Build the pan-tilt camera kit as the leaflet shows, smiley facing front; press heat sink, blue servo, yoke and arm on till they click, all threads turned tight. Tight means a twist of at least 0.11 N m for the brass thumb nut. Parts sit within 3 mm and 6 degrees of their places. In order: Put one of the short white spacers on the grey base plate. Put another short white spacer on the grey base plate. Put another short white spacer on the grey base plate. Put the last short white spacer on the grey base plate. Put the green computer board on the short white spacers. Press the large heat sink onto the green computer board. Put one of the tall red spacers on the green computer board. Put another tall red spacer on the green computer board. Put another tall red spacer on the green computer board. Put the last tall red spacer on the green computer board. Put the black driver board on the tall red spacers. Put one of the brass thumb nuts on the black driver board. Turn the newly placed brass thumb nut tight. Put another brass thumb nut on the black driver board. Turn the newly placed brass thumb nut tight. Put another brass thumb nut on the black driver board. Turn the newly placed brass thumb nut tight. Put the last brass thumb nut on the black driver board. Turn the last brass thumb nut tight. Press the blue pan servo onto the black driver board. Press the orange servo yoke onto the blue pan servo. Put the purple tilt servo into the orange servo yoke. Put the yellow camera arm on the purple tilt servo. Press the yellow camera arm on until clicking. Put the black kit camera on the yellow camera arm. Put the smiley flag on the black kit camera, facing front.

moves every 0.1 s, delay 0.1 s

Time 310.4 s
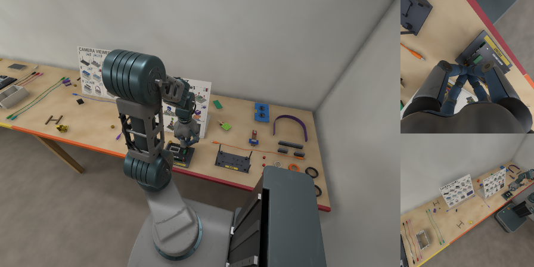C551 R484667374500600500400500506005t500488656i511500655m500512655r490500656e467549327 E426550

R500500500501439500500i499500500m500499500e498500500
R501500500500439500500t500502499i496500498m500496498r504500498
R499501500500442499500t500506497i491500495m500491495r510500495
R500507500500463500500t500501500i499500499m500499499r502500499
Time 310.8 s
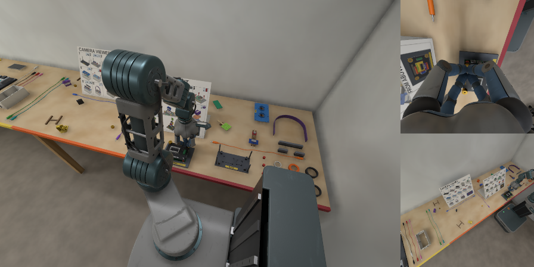C551 R484667374500600500424500435007t500487656i512500656m500513656r489500656e467549328 E426550

R500512500500490500500
R500510500500522500500
R500504499500548500500
R500503499500561500500t500504498i494500497m500493497r506500497
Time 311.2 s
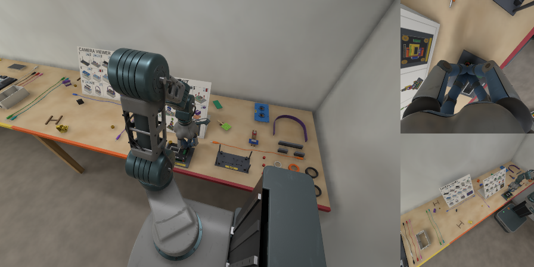C550 R484670374500600500432500427007t500487656i511500655m500513656r489500656e468550330 E426550

R500503500500563500500t500507496i489500494m500488494r512500494
R500503499500563500500t500507496i488500494
R500503499499564500500
R500503499499564500500
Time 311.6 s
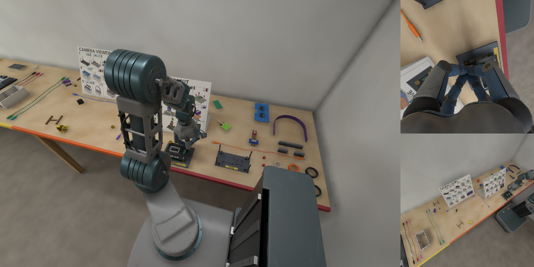C550 R484670374500600501400500507004t500489655i510500655m500511655r490500655e466551330 E426550

R500503499499563500500
R499503499499563500500
R499503499500564500500
R499503499500564500500
